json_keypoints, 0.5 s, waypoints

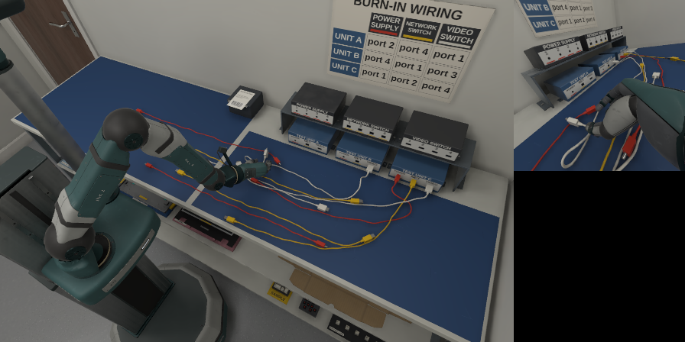R 290 575 910, -25 78 -58, 95 30 0, 16, tips 15 25 124, 15 69 125, 6 43 75. Base. Camera 728 -47 1819, -37 50 -78, 86 49 -10
{"arm": {"points": [319.3, 482.1, 978.9, 272.3, 570.0, 909.6, 307.0, 580.9, 909.5], "thumb": [15.3, 24.7, 124.3], "index": [15.5, 68.8, 125.0], "middle": [6.5, 43.4, 74.6]}, "base": [0.0, 0.0, 0.000]}

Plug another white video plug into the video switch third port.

{"arm": {"points": [306.9, 533.5, 962.1, 255.3, 618.6, 892.7, 289.5, 631.4, 892.6], "thumb": [15.0, 23.9, 123.5], "index": [15.1, 69.1, 124.6], "middle": [6.4, 43.4, 74.9]}}
